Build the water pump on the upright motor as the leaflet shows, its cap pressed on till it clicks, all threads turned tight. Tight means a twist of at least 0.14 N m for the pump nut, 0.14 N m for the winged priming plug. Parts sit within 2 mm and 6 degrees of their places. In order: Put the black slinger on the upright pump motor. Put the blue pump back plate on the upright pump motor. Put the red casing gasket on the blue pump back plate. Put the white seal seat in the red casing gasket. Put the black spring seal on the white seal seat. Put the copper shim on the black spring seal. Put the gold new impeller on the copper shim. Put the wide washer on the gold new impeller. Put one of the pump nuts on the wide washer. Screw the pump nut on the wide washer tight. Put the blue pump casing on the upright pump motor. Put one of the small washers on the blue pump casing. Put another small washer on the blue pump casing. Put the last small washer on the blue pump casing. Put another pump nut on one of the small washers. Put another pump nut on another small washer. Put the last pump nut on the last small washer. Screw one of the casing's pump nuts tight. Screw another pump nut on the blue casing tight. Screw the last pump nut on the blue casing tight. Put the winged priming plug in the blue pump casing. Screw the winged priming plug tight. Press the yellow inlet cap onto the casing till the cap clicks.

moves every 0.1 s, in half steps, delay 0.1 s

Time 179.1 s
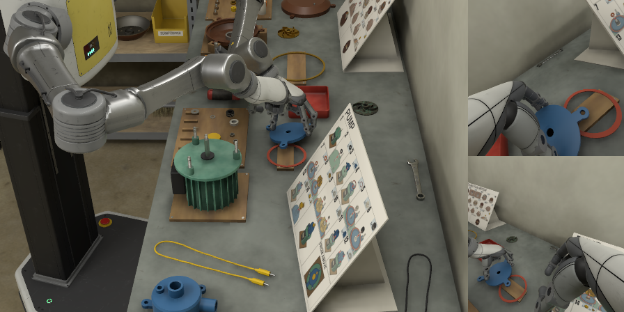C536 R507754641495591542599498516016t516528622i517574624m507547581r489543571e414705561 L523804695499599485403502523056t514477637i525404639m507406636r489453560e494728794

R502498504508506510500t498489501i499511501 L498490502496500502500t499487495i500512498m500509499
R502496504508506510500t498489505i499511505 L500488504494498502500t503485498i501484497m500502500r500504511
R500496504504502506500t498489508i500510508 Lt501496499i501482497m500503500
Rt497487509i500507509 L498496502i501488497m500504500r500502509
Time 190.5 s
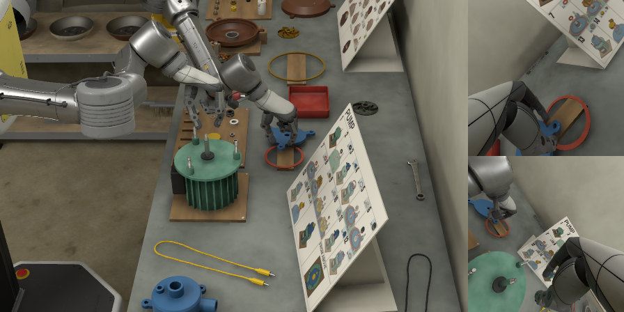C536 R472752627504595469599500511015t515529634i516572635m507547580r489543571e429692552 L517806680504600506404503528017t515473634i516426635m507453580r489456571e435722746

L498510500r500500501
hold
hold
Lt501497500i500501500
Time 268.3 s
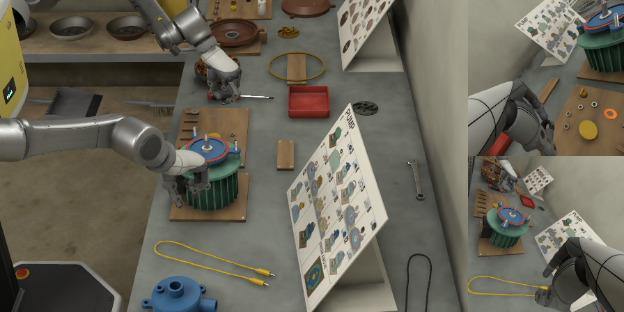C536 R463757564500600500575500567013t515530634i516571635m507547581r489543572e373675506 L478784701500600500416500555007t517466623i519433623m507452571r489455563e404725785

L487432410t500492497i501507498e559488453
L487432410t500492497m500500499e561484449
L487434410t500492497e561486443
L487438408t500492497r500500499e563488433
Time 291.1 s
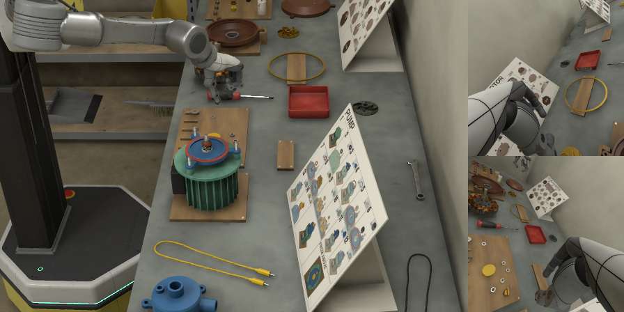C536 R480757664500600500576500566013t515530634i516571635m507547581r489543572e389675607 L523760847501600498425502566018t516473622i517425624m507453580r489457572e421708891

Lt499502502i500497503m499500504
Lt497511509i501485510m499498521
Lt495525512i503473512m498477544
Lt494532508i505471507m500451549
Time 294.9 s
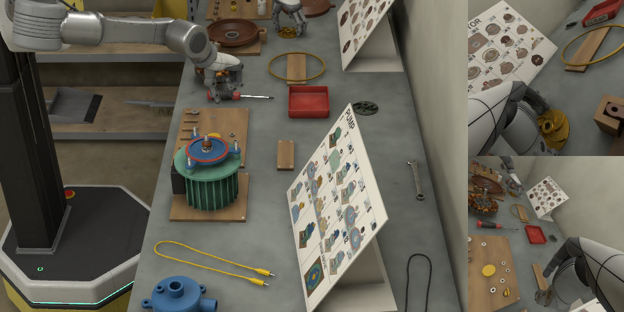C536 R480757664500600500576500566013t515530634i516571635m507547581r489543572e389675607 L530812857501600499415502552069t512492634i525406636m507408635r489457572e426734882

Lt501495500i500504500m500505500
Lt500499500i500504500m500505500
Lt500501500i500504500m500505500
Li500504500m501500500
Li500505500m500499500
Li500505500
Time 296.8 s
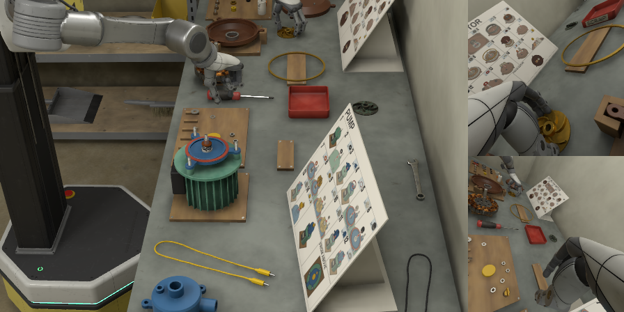C536 R480757664500600500576500566013t515530634i516571635m507547581r489543572e389675607 L530811857501600499415502552054t513485634i526416636m507412635r489456563e426734882

L496482500t502471494r500499498
L500472500t502470494
L500466500t502471494r500499499
L498462500t502471494r500499499
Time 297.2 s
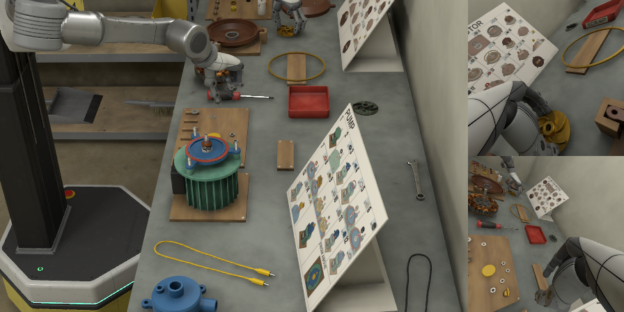C536 R480757664500600500576500566013t515530634i516571635m507547581r489543572e389675607 L530807857501600499415502552054t513485634i526416636m507413635r489455561e425732883

L498464498t502471494
L498478498t502471494
L498490500t502471494
Lt502471494
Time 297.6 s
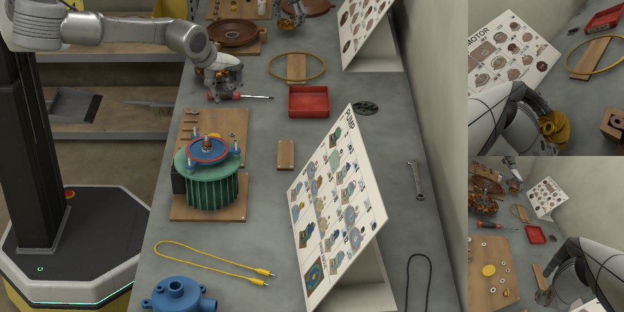C536 R480757664500600500576500566013t515530634i516571635m507547581r489543572e389675607 L530803857501600499415502552054t513485634i526416636m507413635r489454560e425730884

Lt502471494
L498494498t502471494
L496480498t502471494
L496464496t502471494
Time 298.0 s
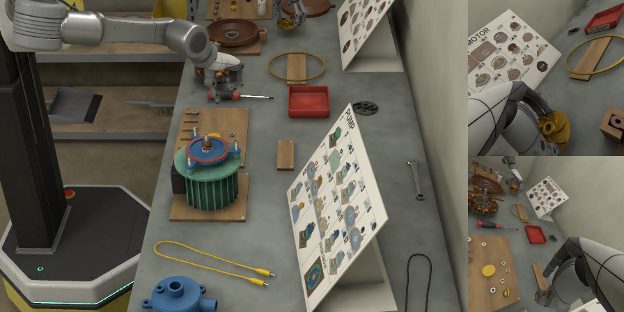C536 R480757664500600500576500566013t515530634i516571635m507547581r489543572e389675607 L530802857501600499415502552054t513485634i526416636m507413635r489454560e425729885

L496452484t502471494
L495450468t502471494e506474502
L495460450t502471494
L497474432t502471494
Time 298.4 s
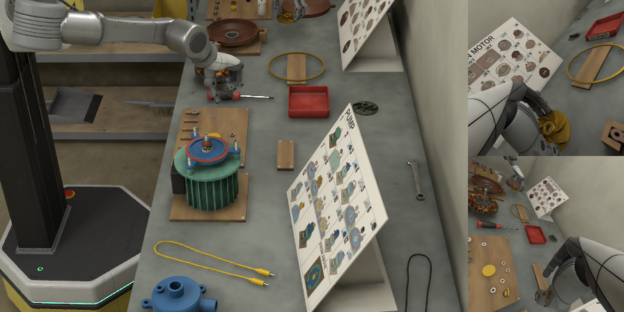C536 R480757664500600500576500566013t515530634i516571635m507547581r489543572e389675607 L530793853501600499415502552054t513485634i526416636m507413635r489454560e425724886

L495488414t502471494
L494492402500502500500t502471494
L492496398t502471494
L492496396500502498500t502471494
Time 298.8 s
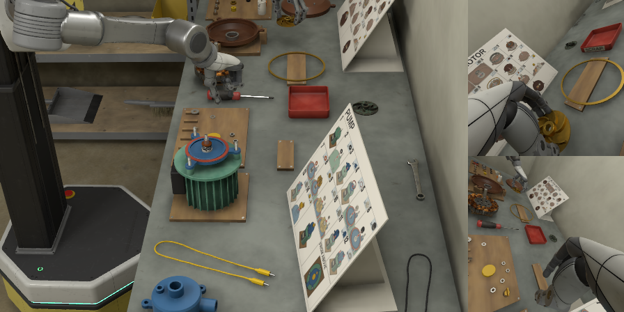C536 R480757664500600500576500566013t515530634i516571635m507547581r489543572e389675607 L529791834501600499415501553054t513485634i526416636m507413635r489454560e428726882

L490496396t502471494
L490496396498502500500t502471494
L492498398t502471494e537520455
L492498396500502500500t502471494e537520451
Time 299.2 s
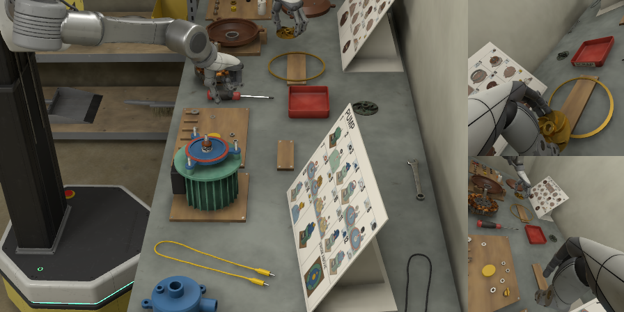C536 R480757664500600500576500566013t515530634i516571635m507547581r489543572e389675607 L528791810501600499416502554054t513485634i526416636m507413635r489454560e434731875

L492496396500502498500t502471494e537522447
L492496398t502471494
L492496398t502471494
L492496404500502500500t502471494
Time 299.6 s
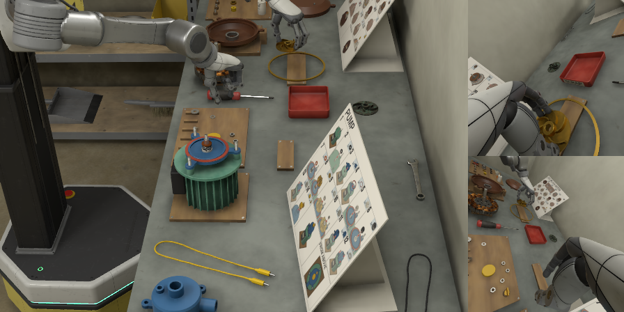C536 R480757664500600500576500566013t515530634i516571635m507547581r489543572e389675607 L527791790502600499416502554054t513485634i526416636m507413635r489454560e441736864

L493496424t502471494
L495496450t502471494
L498496476t502471494
Lt502471494
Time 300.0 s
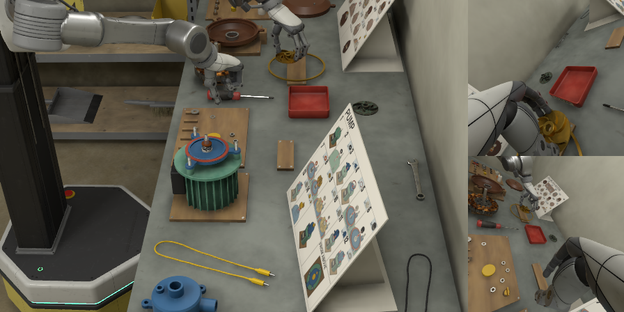C536 R480757664500600500576500566013t515530634i516571635m507547581r489543572e389675607 L526791776501600499416502555054t513485634i526416636m507413635r489454560e445738857

Lt502471494
Lt502471494
Lt502471494
Lt502471494
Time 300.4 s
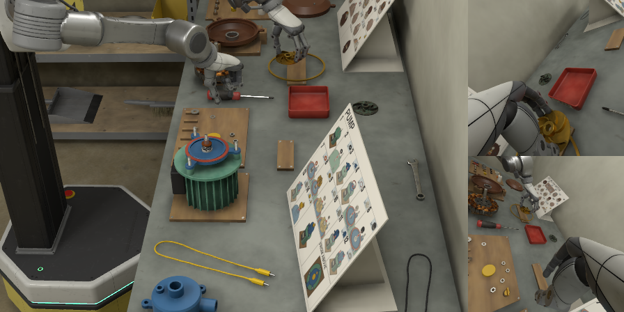C536 R480757664500600500576500566013t515530634i516571635m507547581r489543572e389675607 L526791776502600499416502555054t513485634i526416636m507413635r489454560e445738857

Lt502471494
L498498504t502471494
Lt502471494
Lt502471494
L496496502t502471494
Lt502471494
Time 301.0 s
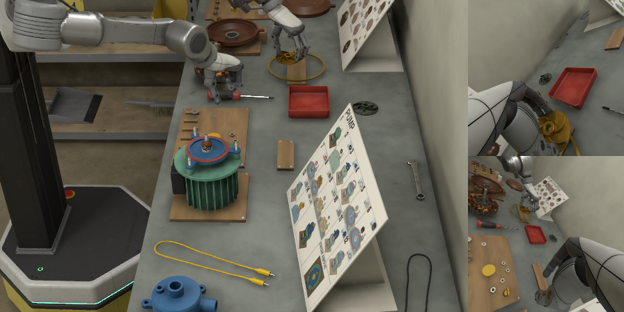C536 R480757664500600500576500566013t515530634i516571635m507547581r489543572e389675607 L526791776502600499416502555054t513485634i526416636m507413635r489454560e445738857

L498496502t502471494 B500498500
Lt502471494 B499492500
Lt502471494 B497482500
Lt502471494 B496472500
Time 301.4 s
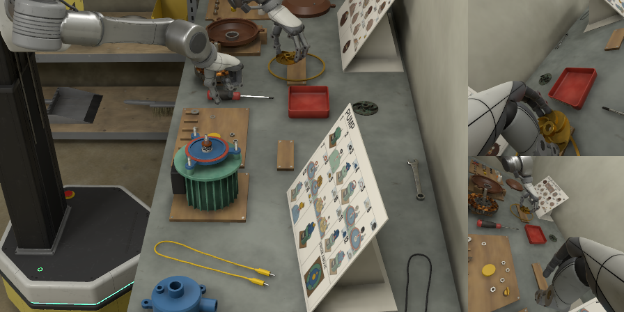C536 R480757662500600500576500566013t515530634i516572635m507547581r489543572e389675603 L526791773501600499416502555054t513485634i526416636m507413635r489454560e444738853

Lt502471494 B495463501
Lt502471494 B494454501
Lt502471494 B493447500
Lt502471494 B492441500
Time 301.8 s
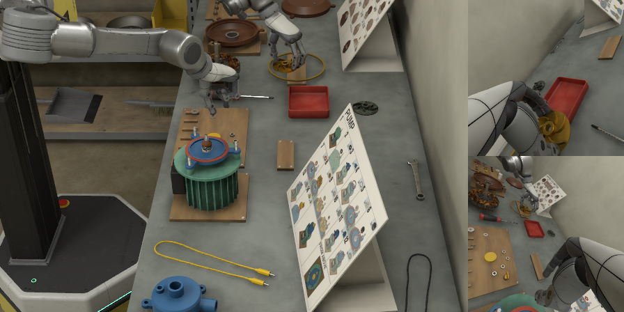C536 R476757643500600500575500566013t515530634i516571635m507547581r489543572e385675585 L522791755502600499416502555054t513485634i526416636m507413635r489454560e440738835

Lt502471494 B492437500
Lt502471494 B491433501
Lt502471494 B491431501
Lt502471494 B491430501
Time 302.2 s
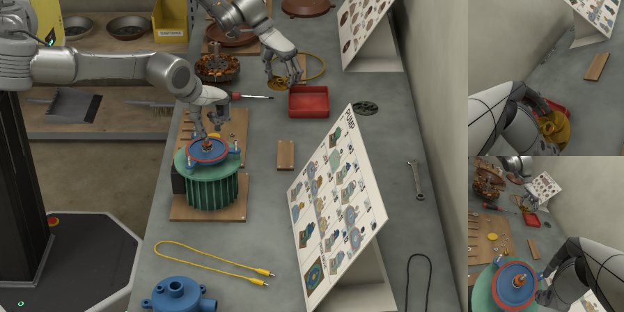C536 R471757615500600500575500566013t515530634i516571635m507547581r489543572e380675558 L517791728502600499416502555054t513485634i526416636m507413635r489454560e435738808

Lt502471494 B491431500
Lt502471494 B491434500
Lt502471494 B491438500
Lt502471494 B492442500
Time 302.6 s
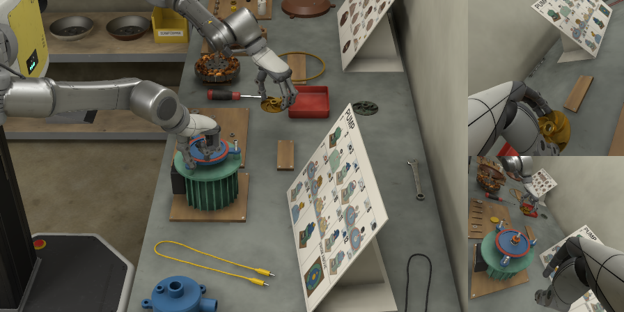C536 R466757590500600500575500566013t515530634i516571635m507547581r489543572e375675530 L512791703502600499416502555054t513485634i526416636m507413635r489454560e430738780

Lt502471494 B493448501
Lt502471494 B495456501
Lt502471494 B496465500
Lt502471494 B496474500
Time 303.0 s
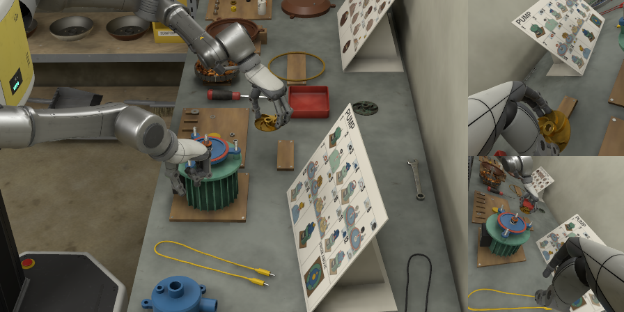C536 R462757568500600500575500566013t515530634i516571635m507547581r489543572e372675511 L508791681502600499416502554054t513485634i526416636m507413635r489454560e426738762

Lt502471494 B497483500
Lt502471494
Lt502471494
Lt502471494
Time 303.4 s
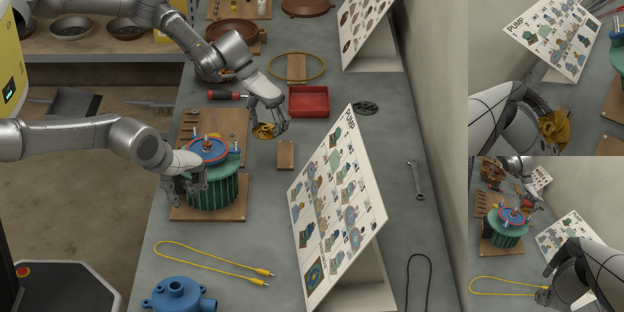C536 R461757564500600500575500566013t515530634i516571635m507547581r489543572e371675507 L507791676502600499416502554054t513485634i526416636m507413635r489454560e425738757

Lt502471494
Lt502471494
Lt502471494
Lt502471494
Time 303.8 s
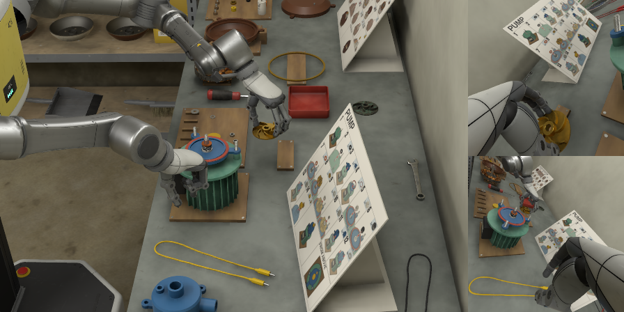C536 R461757564500600500575500566013t515530634i516571635m507547581r489543572e371675507 L507791677502600499416502554054t513485634i526416636m507413635r489454560e425738757

Lt502471494
Lt502471494
Lt502471494
Lt502471494
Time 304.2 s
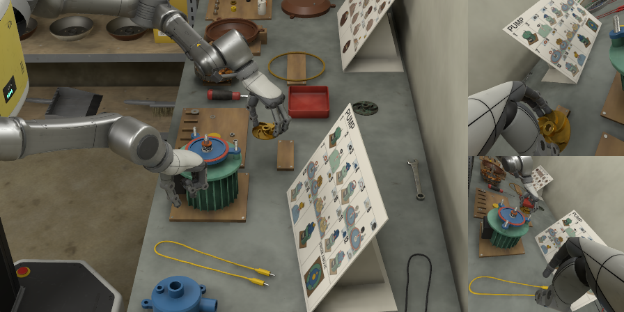C536 R462757565500600500575500566013t515530634i516571635m507547581r489543572e371675507 L507791677502600499416502554054t513485634i526416636m507413635r489454560e425738757

L494490498t502471494
L490478492t502471494
L482456482t502471494
L472432470t502471494
